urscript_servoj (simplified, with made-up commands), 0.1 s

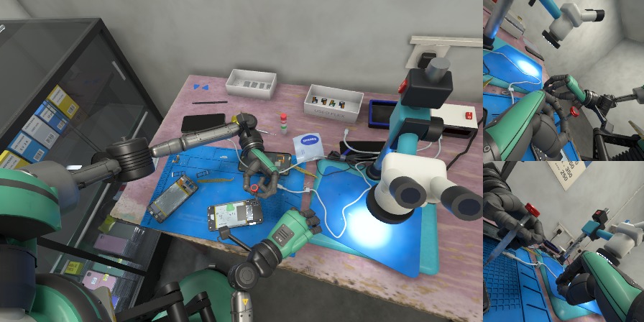R joints 28 13 -63 97 -42 -54 68, 514 85 48, 60 10 -79, 76 24 61, 0, tips 13 39 123, 21 48 125, 4 50 125, -12 51 122, -28 53 109. L joints 42 35 -37 51 127 -100 -23, 430 184 83, -77 -61 -16, -62 78 2, 0, tips 19 -37 106, 19 -54 108, 6 -46 62, -10 -43 56, -22 -42 51. Torso joints 246. Camera 362 -77 694, 13 52 -84, 88 -45 -15
right: servoj([0.4936, 0.2320, -1.1047, 1.6961, -0.7316, -0.9342, 1.1809])
right: rq_move(255)
right: set_thumb([0.013, 0.039, 0.123])
right: set_index([0.021, 0.048, 0.125])
right: set_middle([0.004, 0.050, 0.125])
right: set_ring([-0.012, 0.051, 0.122])
right: set_little([-0.028, 0.053, 0.109])
left: servoj([0.7344, 0.6051, -0.6411, 0.8896, 2.2148, -1.7424, -0.4023])
left: rq_move(255)
left: set_thumb([0.019, -0.037, 0.106])
left: set_index([0.019, -0.054, 0.108])
left: set_middle([0.006, -0.046, 0.062])
left: set_ring([-0.010, -0.043, 0.056])
left: set_little([-0.022, -0.042, 0.051])
set_torso([0.246])

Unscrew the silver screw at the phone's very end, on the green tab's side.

right: servoj([0.4951, 0.2315, -1.1042, 1.6961, -0.7297, -0.9349, 1.1791])
right: rq_move(254)
right: set_thumb([0.015, 0.042, 0.123])
right: set_index([0.022, 0.050, 0.125])
left: servoj([0.6262, 0.6707, -0.5923, 1.0266, 2.2685, -1.6032, -0.3591])
left: rq_move(253)
left: set_thumb([0.020, -0.052, 0.098])
left: set_index([0.022, -0.039, 0.097])
left: set_middle([0.006, -0.045, 0.063])
left: set_ring([-0.011, -0.043, 0.056])
